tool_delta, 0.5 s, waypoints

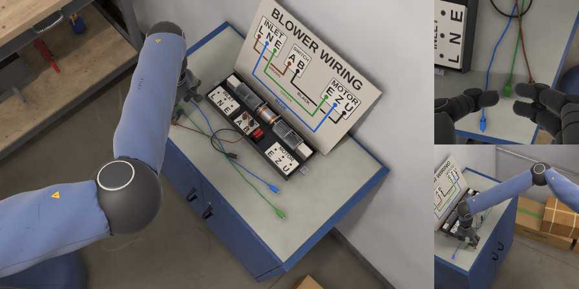R -107 1131 565, 1 100 5, -64 5 -77, 21, tips 0 -23 159, 15 21 160, -15 21 160. Base. Camera 1184, 0 93 36, 100 0 0

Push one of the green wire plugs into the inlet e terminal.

R498504546484504502500t500501500i500500500m500500500 B500500501
